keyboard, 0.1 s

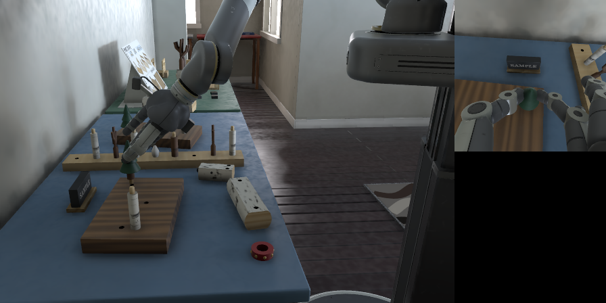R -223 319 832, -68 73 0, -4 -4 100, 16, tips 0 -21 175, 30 95 176, 0 18 177, -30 94 176. Camera 438, 0 36 93, 100 0 0

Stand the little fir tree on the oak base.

> f3 x15
